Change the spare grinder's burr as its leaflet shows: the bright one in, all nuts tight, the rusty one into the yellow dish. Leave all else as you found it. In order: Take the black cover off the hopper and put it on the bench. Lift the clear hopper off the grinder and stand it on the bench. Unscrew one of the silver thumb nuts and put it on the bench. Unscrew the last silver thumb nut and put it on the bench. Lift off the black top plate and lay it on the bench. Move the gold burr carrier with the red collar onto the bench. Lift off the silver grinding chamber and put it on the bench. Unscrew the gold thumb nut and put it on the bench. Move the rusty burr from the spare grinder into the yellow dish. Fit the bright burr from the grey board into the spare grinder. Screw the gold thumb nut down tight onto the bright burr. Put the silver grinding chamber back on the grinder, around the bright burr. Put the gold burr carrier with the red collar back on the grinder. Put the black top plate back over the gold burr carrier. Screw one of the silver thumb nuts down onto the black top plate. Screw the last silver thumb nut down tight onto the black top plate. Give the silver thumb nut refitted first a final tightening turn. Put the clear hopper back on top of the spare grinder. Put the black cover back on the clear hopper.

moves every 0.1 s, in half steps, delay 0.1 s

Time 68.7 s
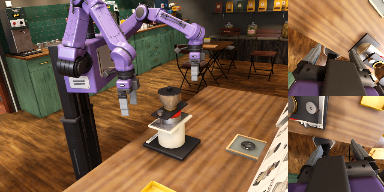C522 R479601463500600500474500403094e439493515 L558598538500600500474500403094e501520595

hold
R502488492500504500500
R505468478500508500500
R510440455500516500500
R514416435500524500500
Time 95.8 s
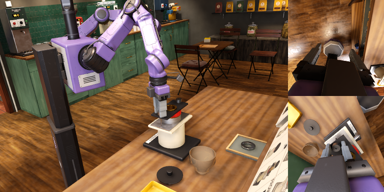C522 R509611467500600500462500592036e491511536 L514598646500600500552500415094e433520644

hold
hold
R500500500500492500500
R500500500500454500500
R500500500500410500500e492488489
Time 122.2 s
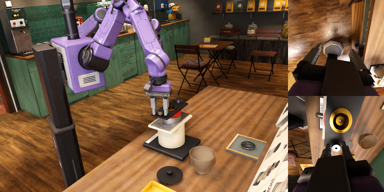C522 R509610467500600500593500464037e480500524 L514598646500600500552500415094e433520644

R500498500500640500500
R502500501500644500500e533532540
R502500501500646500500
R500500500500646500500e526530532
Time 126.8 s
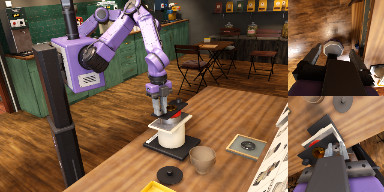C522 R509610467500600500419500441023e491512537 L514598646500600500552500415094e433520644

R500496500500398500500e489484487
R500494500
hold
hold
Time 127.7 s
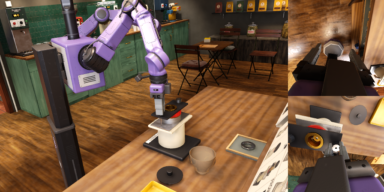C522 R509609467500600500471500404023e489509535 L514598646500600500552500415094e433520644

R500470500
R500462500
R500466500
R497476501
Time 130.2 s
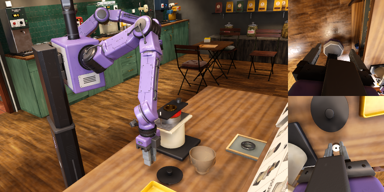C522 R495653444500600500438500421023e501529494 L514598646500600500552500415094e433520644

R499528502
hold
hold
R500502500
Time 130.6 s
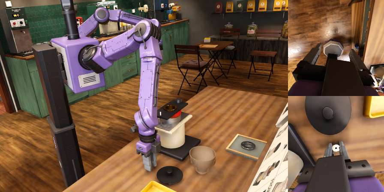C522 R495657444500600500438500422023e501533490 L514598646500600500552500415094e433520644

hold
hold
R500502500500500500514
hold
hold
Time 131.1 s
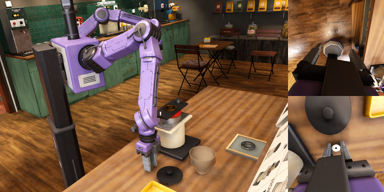C522 R495658444500600500438500422037e501533490 L514598646500600500552500415094e433520644

hold
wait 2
R500480500
R502458501e503478529
R504422505500504500500e502458553
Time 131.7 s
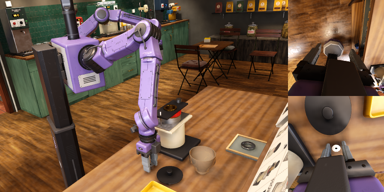C522 R495657444500600500438500422037e501533490 L514598646500600500552500415094e433520644

R506394510500510500500e497444571
R509374518500518500500e490434587
R515364524500524500500e484434595
R518360530502530501500e478438602
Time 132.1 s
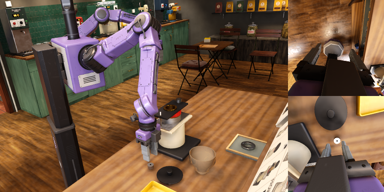C522 R496643445500600500435500424037e501525500 L514598646500600500552500415094e433520644

R523360534502536501500e473444603
R527364539502542501500e469452603
R530370543502546501500e466460600
R530390545502548501500e469472590
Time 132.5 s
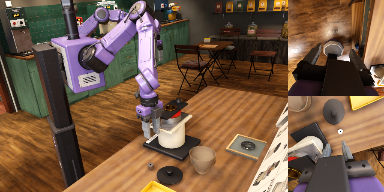C522 R499621450500600500422500437037e497515517 L514598646500600500552500415094e433520644

R531412548502550501500
R531442548502550501500
R534466547502550501500
R534484547500550500500
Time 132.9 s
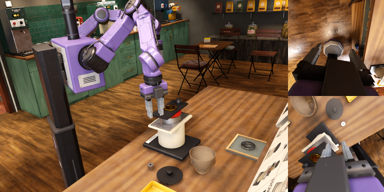C522 R504605457500600500408500460037e492511531 L514598646500600500552500415094e433520644

R534494547500550500500
R531498548500550500500e497512544
R531498548500550500500e497512541
R532500546501550498500e495512540
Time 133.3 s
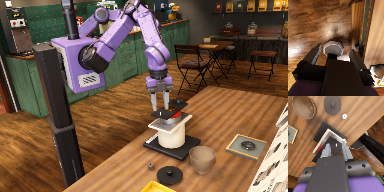C522 R510603465500600500401500487037e491512538 L514598646500600500552500415094e433520644

R532500546501550498500e494512537
R534500547503550499500
R532500546502550501500
R532500546500550500500
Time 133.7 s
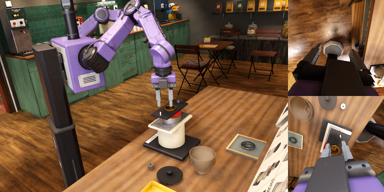C522 R515603472500600500401500515037e490514545 L514598646500600500552500415094e433520644

R533500549500550500500
R533498549500550500500e489512535
R533498549500550500500e490514533
R532500546500550500500e490514531
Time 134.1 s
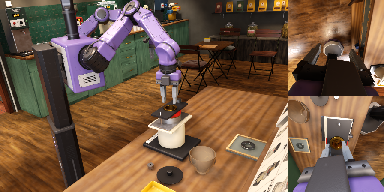C522 R520603480500600500409500542037e488515550 L514598646500600500552500415094e433520644

R532502546501550498500e491512527
R532500546501550498500e489510526
R532500546501550498500e490508524
R531498544500548500500e491508522
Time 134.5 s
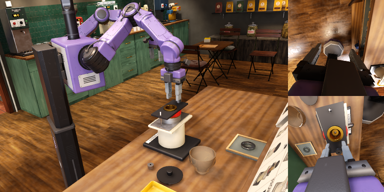C522 R525603487500600500425500566037e486518555 L514598646500600500552500415094e433520644

R527500539500542500500e492508519
R522500532500534500500e494506512
R515500524500524500500e495504509
Re497502505
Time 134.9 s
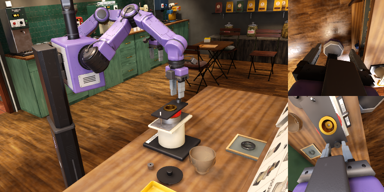C522 R530603494500600500443500582037e485519559 L514598646500600500552500415094e433520644

R503500506
hold
hold
hold
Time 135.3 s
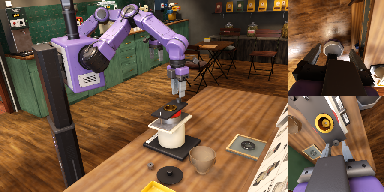C522 R531603496500600500448500585037e485519559 L514598646500600500552500415094e433520644

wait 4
R500510500
R498520499500502500500
R498532499
R500536500
R500534500
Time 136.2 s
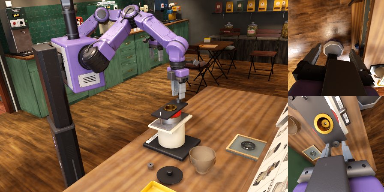C522 R531606496500600500448500586037e486520559 L514598646500600500552500415094e433520644

R500528500
R498518499
hold
hold
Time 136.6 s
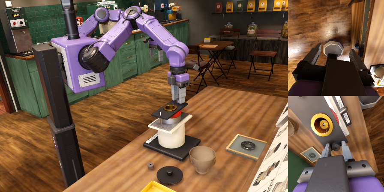C522 R531610496500600500449500586037e487522559 L514598646500600500552500415094e433520644

R500500500
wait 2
R500500500500500500463
Re501506503
hold
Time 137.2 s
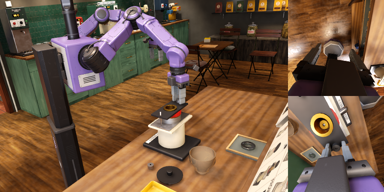C522 R531611495500600500448500586025e488522559 L514598646500600500552500415094e433520644

hold
R500500500500476500500
R500500500500434500500e501498498
R500500500500394500500
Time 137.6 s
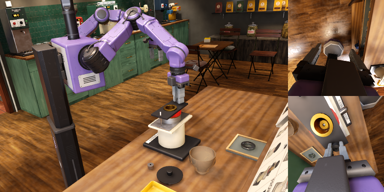C522 R531611496500600500447500585023e488522559 L514598646500600500552500415094e433520644

R500500500500372500500e500496496
R500500500500362500500
R500500500500360500500e498494495
R500500500500358500500
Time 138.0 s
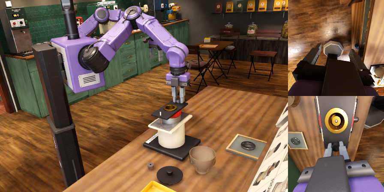C522 R531611495500600500407500537023e487521558 L514598646500600500552500415094e433520644

R500500500500358500500e499492493
R500500500500358500500
R500500500500358500500e498492495
R500500500500358500500
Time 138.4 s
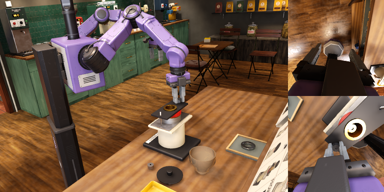C522 R531611495500600500408500460023e487520557 L514598646500600500552500415094e433520644

R500500500500358500500e497492492
R500500500500358500500
R498500499500358500500e496490491
R498500499500358500500
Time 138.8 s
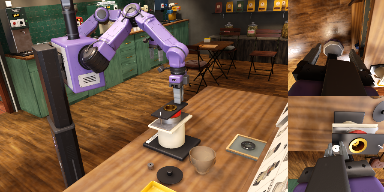C522 R531611496500600500463500407023e487518555 L514598646500600500552500415094e433520644

R498500499500358500500e497488489
R498500499500358500500
R498500499500358500500e495486488
R498500499500358500500
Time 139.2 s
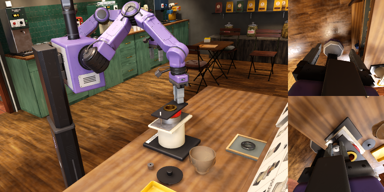C522 R531611496500600500540500408023e486516553 L514598647500600500552500415094e433520644

R498500499500358500500e494484486
R498500499500358500500
R498500499500358500500e494480481
R498500499500382500500
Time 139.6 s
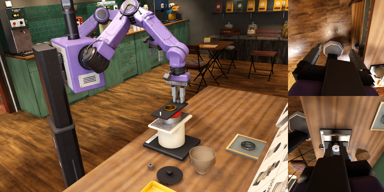C522 R531611496500600500593500464023e485513551 L514598647500600500552500415094e433520644

R500500500500424500500
R500500500500488500514
R500500500500554500500e502510513
R500500500500604500500
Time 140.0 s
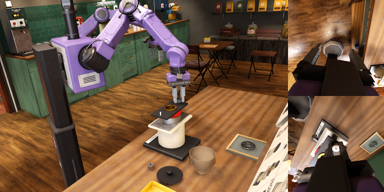C522 R531611496500600500599500513035e484511548 L514598646500600500552500415094e433520644

R500500500500632500500e506522523
R500498500500642500500
R500500500500644500500e507522522
R500500500500644500500
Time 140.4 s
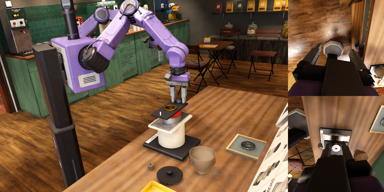C522 R531611496500600500588500452037e485513551 L514598646500600500552500415094e433520644

R500500500500644500500e508520520
R500500500500644500500
R500500500500646500500e505518516
R500500500500646500500
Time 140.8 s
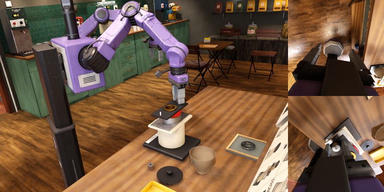C522 R531611496500600500526500404037e486516554 L514598646500600500552500415094e433520644

R500498500500644500500e505516512
R500500500500644500500
R500500500500644500500e506514510
R500500500500646500500
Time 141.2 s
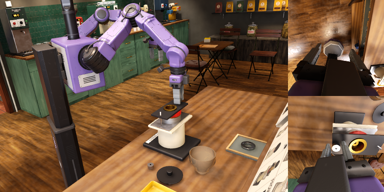C522 R531611496500600500449500414037e487519556 L514598646500600500552500415094e433520644

R500500500500646500500e504514509
R500500500500646500500
R498500499500644500500e503512508
R498500499500644500500
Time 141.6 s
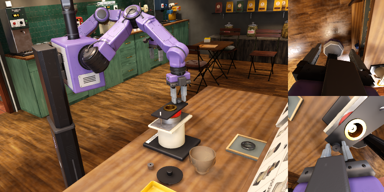C522 R531611496500600500402500478037e487520558 L514598646500600500552500415094e433520644

R500500500501644498500e503510508
R500500500501646498500
R500498500500646500500e503510508
R500498500500644500500
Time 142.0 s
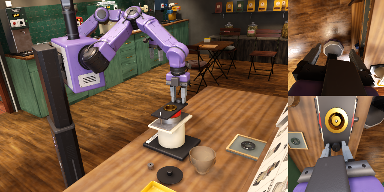C522 R531611495500600500416500555037e488522558 L514598646500600500552500415094e433520644

R500498500500644500500e501508507
R500500500500620500500
R500500500500578500500
R500500500500538500500
